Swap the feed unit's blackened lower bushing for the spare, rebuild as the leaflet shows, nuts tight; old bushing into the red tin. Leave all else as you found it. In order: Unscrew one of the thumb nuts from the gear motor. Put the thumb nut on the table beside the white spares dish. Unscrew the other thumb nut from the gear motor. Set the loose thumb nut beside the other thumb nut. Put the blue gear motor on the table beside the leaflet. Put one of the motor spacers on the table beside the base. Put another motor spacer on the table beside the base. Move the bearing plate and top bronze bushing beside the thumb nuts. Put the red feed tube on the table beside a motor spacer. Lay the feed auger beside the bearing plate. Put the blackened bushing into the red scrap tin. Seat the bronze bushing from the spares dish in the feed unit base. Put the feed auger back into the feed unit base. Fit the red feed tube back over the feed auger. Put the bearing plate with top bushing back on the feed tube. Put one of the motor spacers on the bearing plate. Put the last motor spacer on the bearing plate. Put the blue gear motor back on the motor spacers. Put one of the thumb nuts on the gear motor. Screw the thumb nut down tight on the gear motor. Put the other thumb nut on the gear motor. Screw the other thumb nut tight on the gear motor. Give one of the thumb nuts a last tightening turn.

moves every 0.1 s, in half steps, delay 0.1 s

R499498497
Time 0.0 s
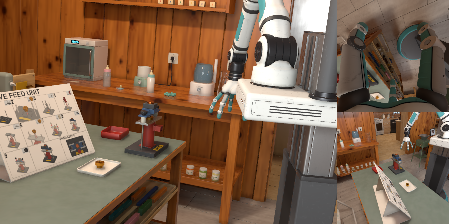C512 R576599712500600500492500400158t500410647i585472647m553573647r447573647l415472647e582452654

R495494497500504500500t500504500i496501500m498497500r502497500l504501500
R488488497500508500500t500507500i493502500m496494500r504494500l507502500
R476482495500514500500t500510500i491503500m494492500r506492500l509503500
R461480495500522500500t500510500i490503500m494492500r506492500l510503500
R445478494500528500500t500509500i490503500m494491500r506491500l510503500
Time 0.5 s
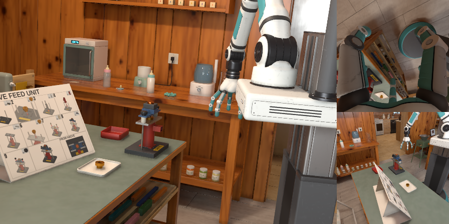C512 R570595711500600500479500402140t500422647i574476647m546563647r454563647l426476647e580451652

R433476492500532500500t500506500i490504500m494491500r506491500l510504500
R426476492500536500500t500505500i490504500m494491500r506491500l510504500
R426478492500538500500t500505500i490504500m493491500r507491500l510504500
R426480492500536500500t500507500i490503500m493491500r507491500l510503500
R426480492499536502500t500508500i489503500m493491500r507491500l511503500
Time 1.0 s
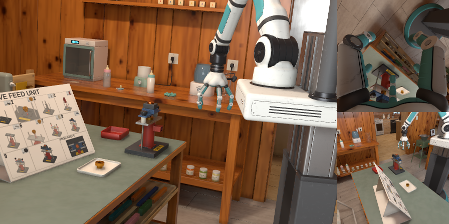C512 R552590709501600500451500413115t500430647i561481647m537551647r463551647l439481647e572449648

R426480492501538503500t500508500i489503500m493491500r507491500l511503500
R426482493502538501500t500508500i489503500m493491500r507491500l511503500
R426482493500536500500t500509500i489504500m493491500r507491500l511504500
R426484492499536502500t500509500i489504500m493490500r507490500l511504500
R426484492499538502500t500509500i489504500m493490500r507490500l511504500
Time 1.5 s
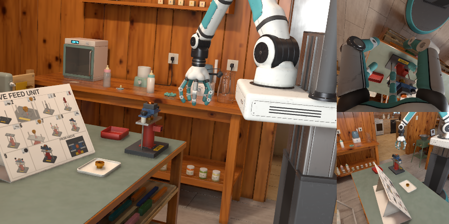C512 R530585708500600500422500438081t500445647i543486647m526537647r474537647l457486647e565450645

R425484491500538500500t500509500i488504500m493490500r507490500l512504500
R425484491500536500500t500510500i488504500m493490500r507490500l512504500
R426486492499536502500t500511500i488504500m493490500r507490500l512504500
R426486492499538502500t500511499i489504499m493490499r507490499l511504499
R426488493502538501500t500512499i489504499m493490499r507490499l511504499
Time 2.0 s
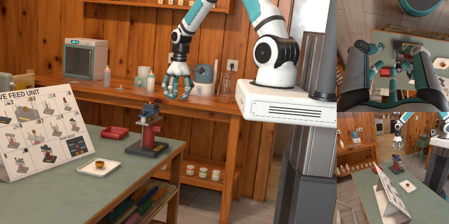C512 R511582706500600500406500466050t500459647i528491647m517524647r483524647l472491647e556452644

R430490493502534501500t500511500i489504500m493490500r507490500l511504500
R437492492499530502500t500512500i490503500m497496500r503496500l510503500
R448494493499526502500t500511500i495501500m497496500r503496500l505501500
R461496495499520502500t500511500i496501500m497497500r503497500l504501500
R473498496500514500500t500509500i499500499m499499499r501499499l501500499
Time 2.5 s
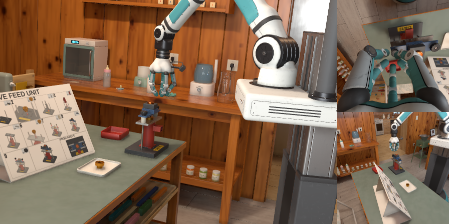C512 R495580705500600500400500492025t500477647i517495647m511515647r489515647l483495647e549456644

R484502497502510501500t500510495i483505491m490486491r510486491l517505491
R490502498502506501500t500501500i499500500m499499500r501499500l501500500
R495502497499504502500t500502500
Rt500508497i491504494m494492494r506492494l509504494
R503500499500502500500t500522487i472510478m483476478r517476478l527510478
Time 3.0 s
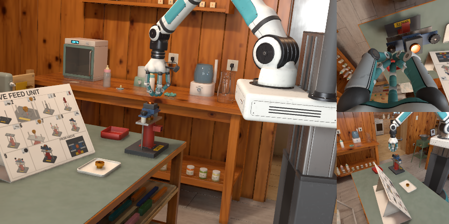C512 R492581704500600500400500498012t500485645i512496645m507511645r493511645l488496645e547457644

Rt500499501i503499501m502502501r498502501l497499501
hold
Rt500495503i509498504l492498504
Ri505499502
Ri502500501l498500501
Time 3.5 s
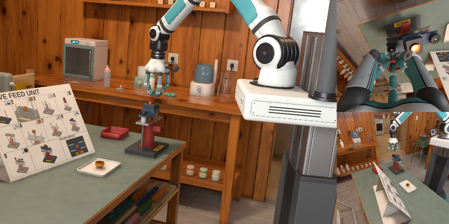C512 R492581704500600500400500498015t500484646i515495646m509512646r491512646l485495646e547457644

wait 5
R504496497
hold
hold
hold
R501498498500540500500
R501498498500582500500
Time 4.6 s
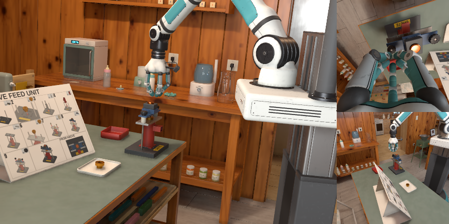C512 R492581704500600500400500502016t500483647i516495647m509512646r491512646l485495646e547457644

R503498499500600500500
R503498499502600501500
R503498499502600501500
R501498498500600500500
R501498498499600502500
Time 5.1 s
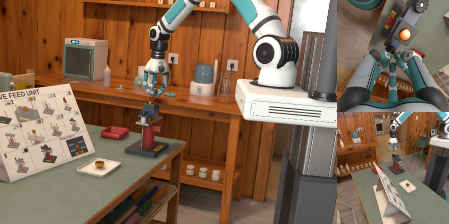C512 R492581704500600500440500580016t500483647i516495647m509512646r491512646l485495646e547457644

R503498499499600502500
R504498497500600500500
R503498499500600500500
R501498498500600500500
R503498499500600500500
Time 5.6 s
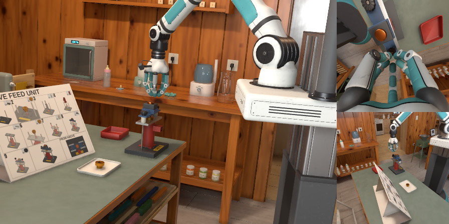C512 R492581704500600500529500596016t500483647i516495647m509512646r491512646l485495646e547457644

R501498498502598501500
R503498499502598501500
R502496496500600500500
R503496499500600500500
R501498498500600500500
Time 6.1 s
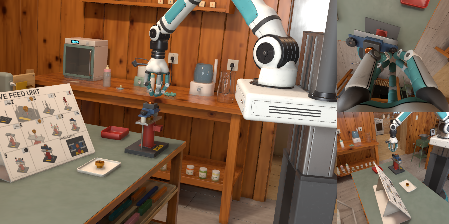C512 R492581704500600500594500534016t500483647i516495647m509512646r491512646l485495646e547457644

R503500499500594500500
R507508499500558500500
R509516500502520501500
R507522499
R505524498500500500500
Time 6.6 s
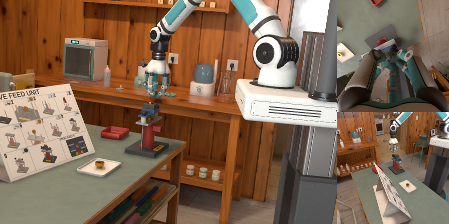C512 R493584704500600500598500481016t500483647i516495647m509512646r491512646l485495646e547458645

R504520497
R503514499
R503510499
R503508499
hold
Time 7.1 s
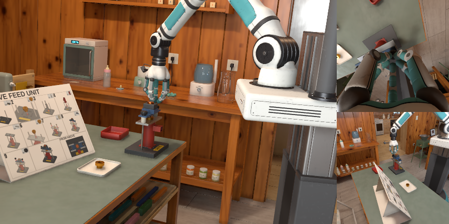C512 R493589704500600500598500481016t500483647i516495647m509512646r491512646l485495646e546460647

hold
hold
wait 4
R503502499
R504508497
R504512497
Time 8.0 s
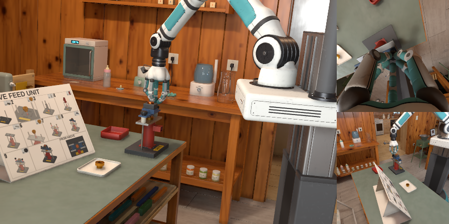C512 R493590704500600500598500481016t500483647i516495647m509512646r491512646l485495646e545461647

R503512499
R503508499
R503506499
hold
Rr500501501
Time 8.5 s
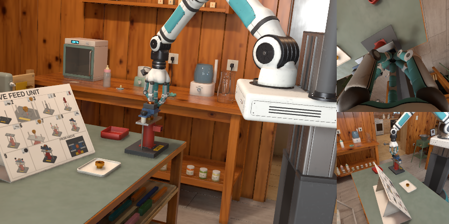C512 R494592705500600500598500481016t500483647i515495646m509512646r491512646l485495647e545462648

Rm501501501
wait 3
R502506496499498502500i501499501r500502501
R502510496m501502501
R504514497500492500500
R504514497500456500500
R502514496500416500500m501502502r500503502
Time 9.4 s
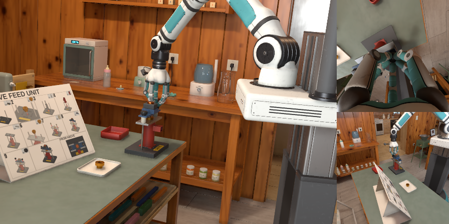C512 R494592704500600501600501494015t500483647i515497646m508513646r490511646l485495647e545461648

R501514498498398499500
R501514498498394499500m504501502
R501514498498392499500i501496502r501505502
R502514496500392500500i501496502m505501502r501506502
R502514496500392500500i501496502
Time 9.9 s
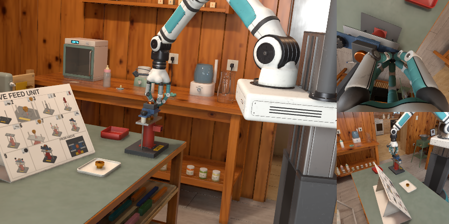C512 R494592705500600501569500572015t500483647i515497646m507513646r490511646l484495647e545461648

R502514496498392499500i502496502m505501502
R502514496498392499500i502496502r500506502
R502514496498392499500i503496502m505502502r500506503
R502514496499394497500m505502503
R502514496499394497500i504496503m505503503r500506503
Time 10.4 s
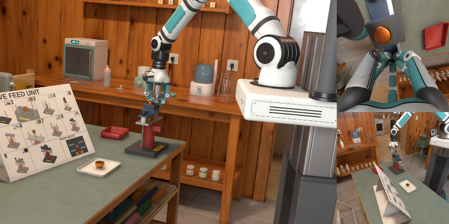C512 R493592705499600501468499595015t500483647i514495646m509512646r491512646l484495647e545461648

R502514496498392499500r499507503
R504514497498392499500
R504514497501392498500i505496503m505504503
R502516496501394498500r498507503
R502516496499394497500
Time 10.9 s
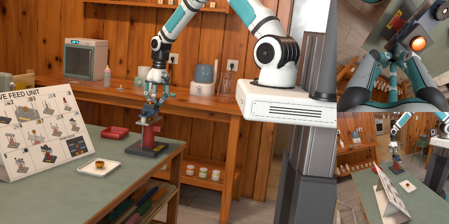C512 R493592704499600501403499526017t500483647i514495646m509511646r491517648l484495647e545461648

R504516497499392497500i506496503m506505503r499498499
R504516497501392498500r500495498
R505516498501392498500i506497503m506506503
R505514498501392498500i506497503
R504514497500394500500m506506503
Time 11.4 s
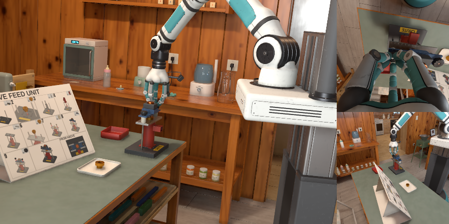C512 R493592704500600500419500441017t500483647i514495646m509512646r490514647l484495647e545462648

R504514497500398500500i506496504m505506504
R504514497500432500500i506496504
R504514497500472500500m505506504
Rm505507504
Ri507496504
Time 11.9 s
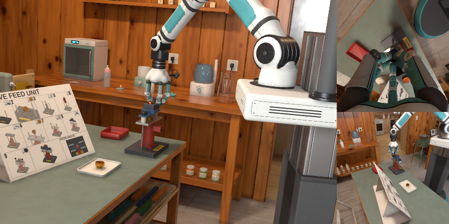C512 R493592704500600500466500406017t500483647i515496646m510512646r490514647l484495647e545462648

hold
hold
Ri507495504
hold
Rm505508504
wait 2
R504504497i508495505
R504492497500504500500
R504490497500540500500i508495504m501502501
R504494497502580501500i501499500m496496498
R503496499502600501500i495503497m496494497
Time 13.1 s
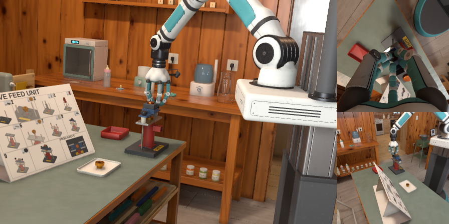C512 R493590704500600500448500415022t500483647i522491650m514519650r490513647l484495647e545461647

R503498499500604500500i494504497
R503498499500606500500
R501498498500606500500m499499499
R501498498499606502500i499501499
R503498499499606502500
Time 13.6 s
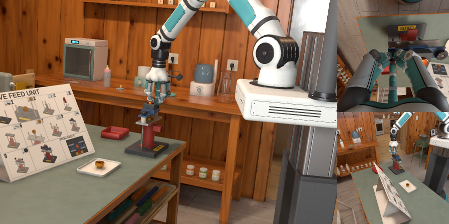C512 R493590704500600500400500496017t500483647i516495647m510513647r490513647l484495647e545461647

R503498499500606500500
R501498498500604500500
R501498498500604500500
R504498497500606500500
R504498497500606500500
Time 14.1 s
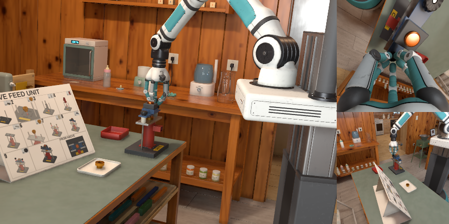C512 R493590704500600500441500581017t500483646i515495647m510513646r490513647l484495647e545461647

R503498499499606502500
R501498498499606502500
R501500498500606500500
R501500498500604500500
R503498499500604500500
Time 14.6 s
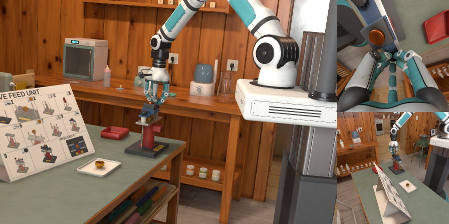C512 R493590704500600500535500594017t500483646i515495647m510513646r490513647l484495647e545461647

R503498499500606500500
R503498499500606500500
R501498498500606500500
R501498498500606500500
R501498498502602501500
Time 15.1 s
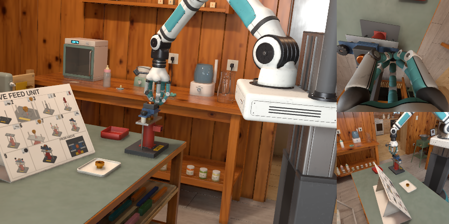C512 R493590704500600500597500523017t500483646i515495647m510513646r490513647l484495647e545461647

R503504499502570501500
R504510497500526500500
R504510497500470500500
R501504498500422500500
R501502498500398500500
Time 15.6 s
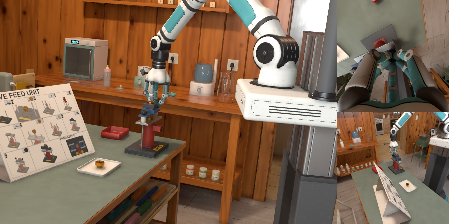C512 R494592704500600500600500499017t500483646i516496646m509513646r490513647l484495647e545461648

R501502498500394500500r501500499
R501502498500392500500i499498500
R503502499500392500500m500499500r502499499
R503502499500392500500
R503502499500392500500i499498500m501499501r502500500
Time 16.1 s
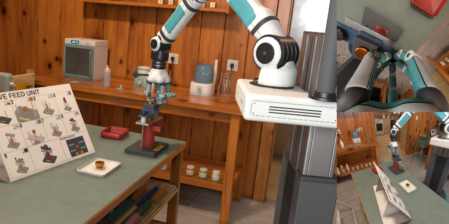C512 R494592704500600500557500582017t500483646i515496646m509513646r490513646l485494647e545461648

R501502498500392500500
R502502496500392500500r502500500l500502500
R502504496500392500500r502500500
R502504496500392500500
R502504496500392500500
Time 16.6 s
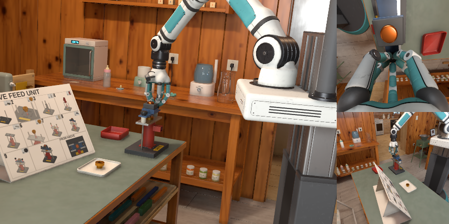C512 R493592704499600500463499593016t500483646i515494646m509513647r490513647l485495647e545461648

R501504498500392500500
R503504499501392498500
R504504497501392498500i500501500m502500500l501502500
R502504496498392499500
R504504497498392499500
